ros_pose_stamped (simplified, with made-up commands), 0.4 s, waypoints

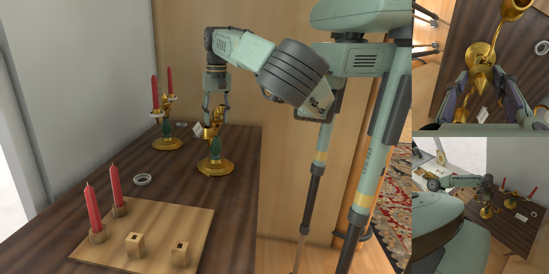R 525 -57 191, 0 0 -100, 99 16 0, 50. Base. Camera 567 716 440, -1 -92 -38, -100 1 0
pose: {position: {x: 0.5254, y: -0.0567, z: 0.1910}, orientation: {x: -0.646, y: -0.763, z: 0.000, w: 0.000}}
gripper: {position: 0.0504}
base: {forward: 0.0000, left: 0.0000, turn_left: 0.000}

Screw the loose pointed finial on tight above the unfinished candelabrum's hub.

pose: {position: {x: 0.5264, y: -0.0565, z: 0.1910}, orientation: {x: -0.713, y: -0.701, z: 0.000, w: 0.000}}
gripper: {position: 0.0412}
base: {forward: 0.0000, left: 0.0001, turn_left: 0.000}
